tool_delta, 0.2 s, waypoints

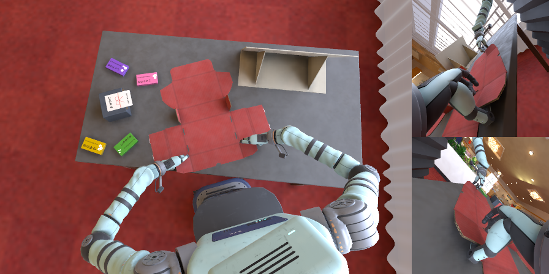R 172 1093 204, -34 94 1, -94 -34 4, 28, tips 13 11 91, 13 67 91, 5 37 62. L -125 1092 123, 29 94 19, -78 35 -52, 28, tips 13 -11 91, 13 -68 91, 5 -37 62. Base. Camera 1886, -2 98 21, 100 2 0

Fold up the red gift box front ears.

R501506494504500500499t500500500i500500500m500500500 L501493495496500500499t500500500i500499500m500500500 B500500500
